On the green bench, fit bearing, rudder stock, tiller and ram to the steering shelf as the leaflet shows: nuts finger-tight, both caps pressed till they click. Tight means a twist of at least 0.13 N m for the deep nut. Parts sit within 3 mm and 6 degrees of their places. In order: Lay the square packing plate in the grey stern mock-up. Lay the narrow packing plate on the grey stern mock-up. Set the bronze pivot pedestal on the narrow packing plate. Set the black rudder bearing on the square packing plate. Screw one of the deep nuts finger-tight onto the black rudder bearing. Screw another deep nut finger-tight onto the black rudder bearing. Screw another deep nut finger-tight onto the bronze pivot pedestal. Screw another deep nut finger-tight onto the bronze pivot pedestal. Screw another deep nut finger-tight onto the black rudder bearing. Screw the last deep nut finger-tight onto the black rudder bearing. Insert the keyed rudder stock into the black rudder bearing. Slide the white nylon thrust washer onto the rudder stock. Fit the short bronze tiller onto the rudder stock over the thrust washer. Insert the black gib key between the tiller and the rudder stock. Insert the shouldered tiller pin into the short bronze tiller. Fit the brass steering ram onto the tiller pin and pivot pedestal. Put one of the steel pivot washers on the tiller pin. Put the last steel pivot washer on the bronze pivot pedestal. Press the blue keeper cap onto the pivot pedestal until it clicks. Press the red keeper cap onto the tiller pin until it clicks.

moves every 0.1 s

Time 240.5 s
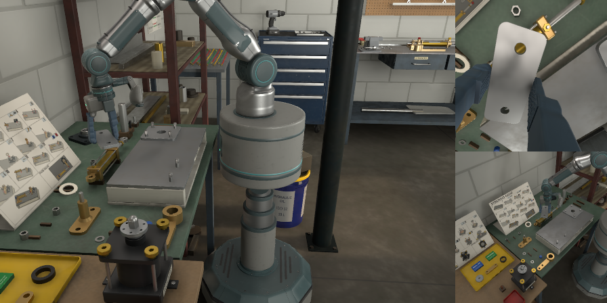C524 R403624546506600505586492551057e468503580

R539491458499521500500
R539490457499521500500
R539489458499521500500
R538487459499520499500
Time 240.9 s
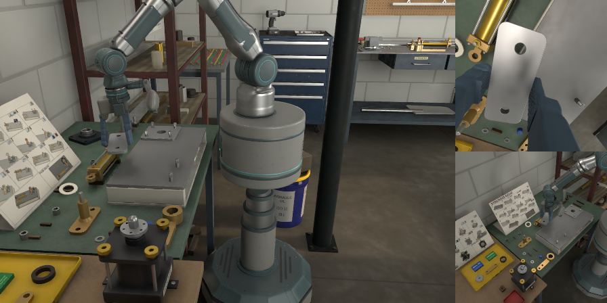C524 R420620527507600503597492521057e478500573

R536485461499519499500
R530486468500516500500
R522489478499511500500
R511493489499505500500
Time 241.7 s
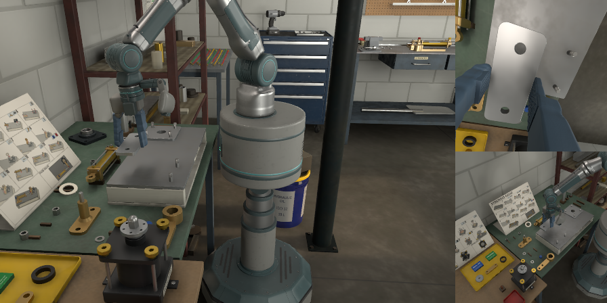C524 R436615510508600500599492492057e485498569

R523509503
R530513503500500501500
R532514503
R533515503
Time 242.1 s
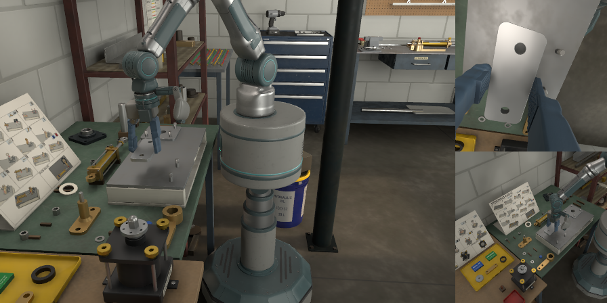C524 R447621511508600500599492493057e489497568

R532514503
R532514503
R532514503
R526513502
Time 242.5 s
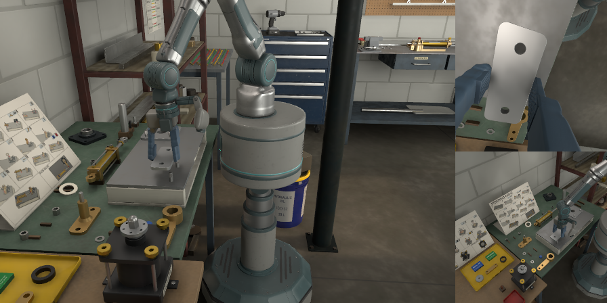C524 R459627511508600500599492492057e494496567

R518511502
R509506502
hold
hold
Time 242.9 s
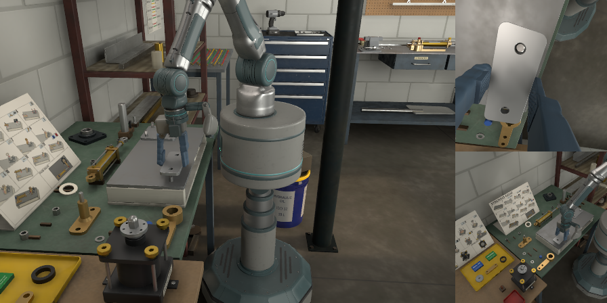C524 R465632512508600500599492492057e495496565

hold
R501498500
hold
R501498500
hold
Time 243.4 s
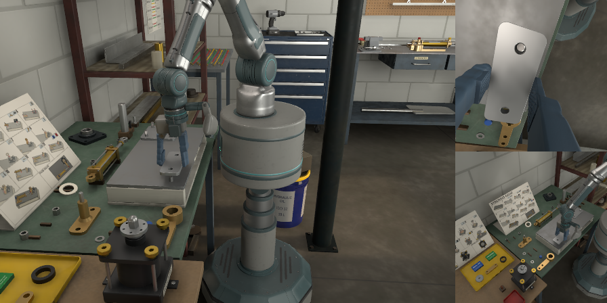C524 R465631512508600500599492492057e495496565

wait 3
R501499501500501501500
R502501501
R502502501
R501503501
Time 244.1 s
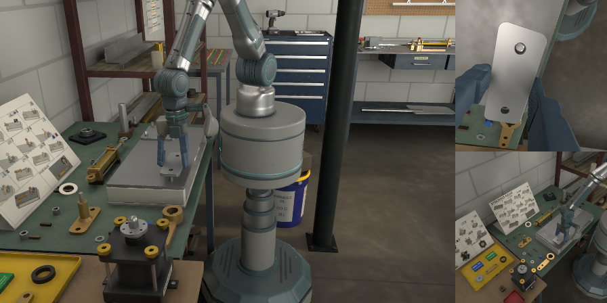C524 R465632512507600500599493492057e495496565

R501504501
R501504501
R501503501
R501503501
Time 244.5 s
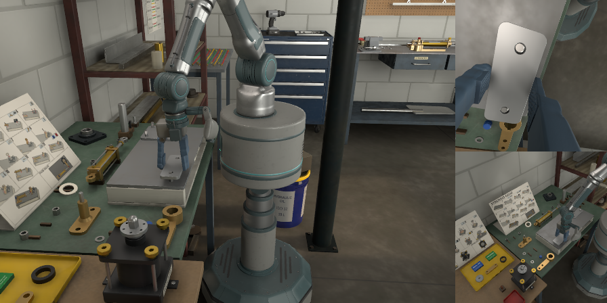C524 R465635512507600500599493492057e494498563

R501504501
R501504501
R501504501
R501503501
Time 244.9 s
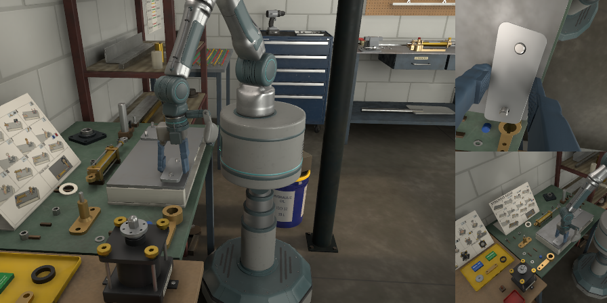C524 R465637512508600500599493492057e493499562

R501503501
R501504501
R501504501
R501502501
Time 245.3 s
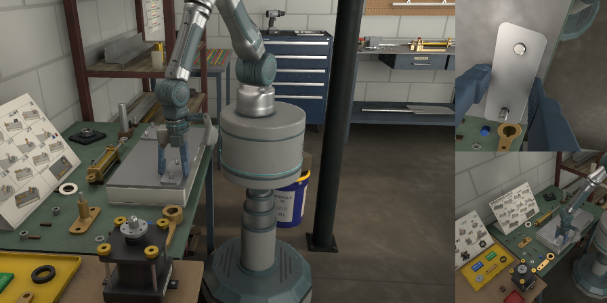C524 R465640512507600500599493492057e492500561

hold
hold
R501500501500500500510
R501499500500500500509
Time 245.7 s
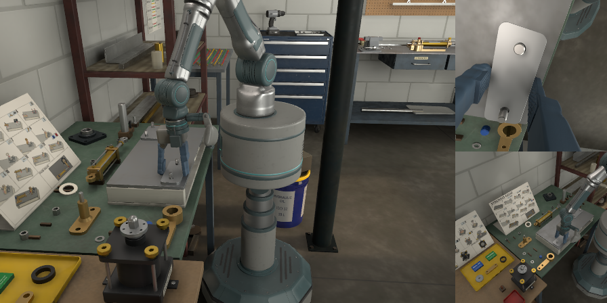C524 R465640512508600499599492492065e492500561

hold
hold
hold
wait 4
R502499502
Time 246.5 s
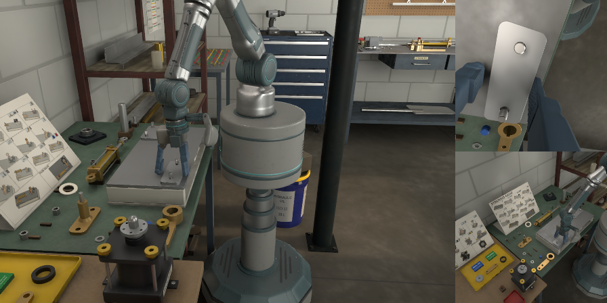C524 R465640511507600499599493492066e492500561

hold
hold
hold
R501487501
R499475500
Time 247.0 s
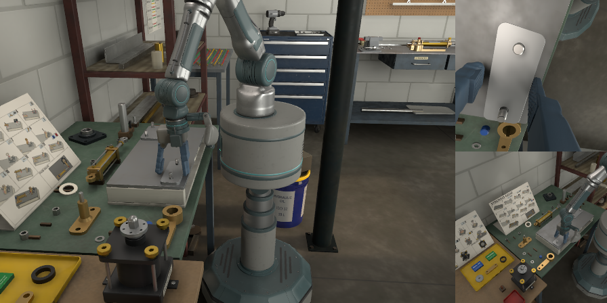C524 R465638512508600499599492492066e493499562

R487469492500498501500
R473472484500496501474
R462480478500494501500
R457488476500493502500
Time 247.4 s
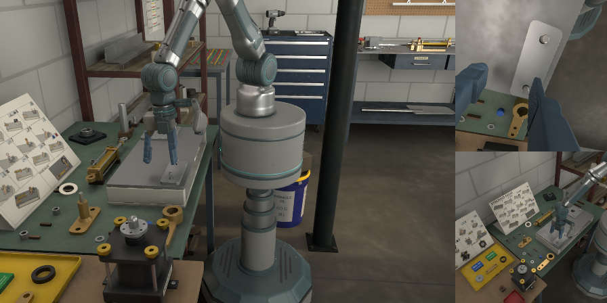C524 R457627507507600499600493496062e492498564

R455495475500493502500
R455498474500493502500
R454500474500493502500
R454500474499493503500
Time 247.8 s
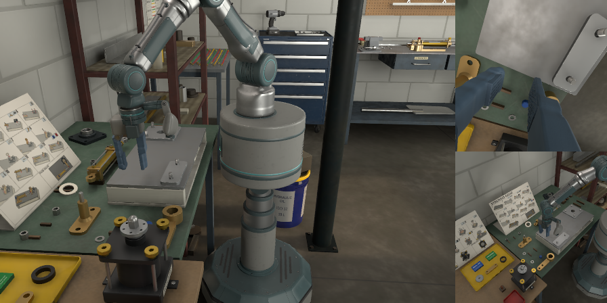C524 R435626494505600501600495508040e481509556

R454502475499493503500
R455503475499493502500
R456505474499493502500
R458505476499494503500
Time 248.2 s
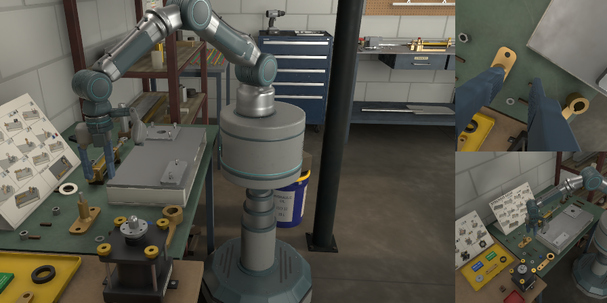C524 R414627483502600501598498519040e471526549

R466504481499495503500
R477503487499496502500
R489501493
hold
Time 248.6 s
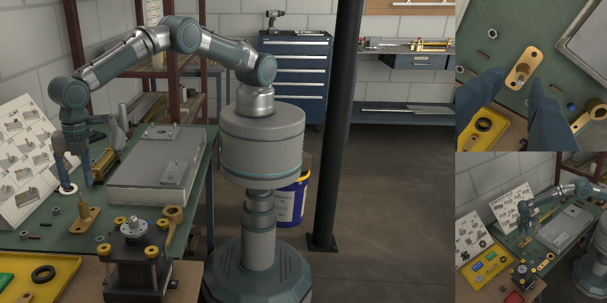C524 R403630476500600500597499524040e465539545

hold
hold
R502503496500504500500
R503508493500507500500
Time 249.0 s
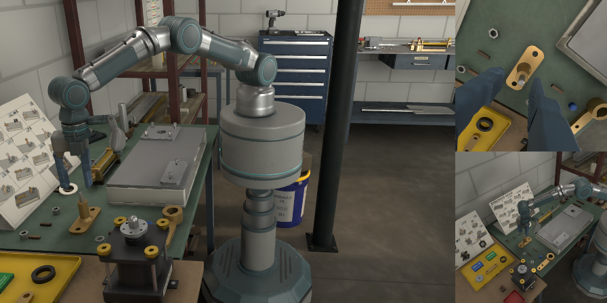C524 R403630475500600500598500522040e465540544

R503512495500505501500
R502513499
R501514501499500500500
R501516501
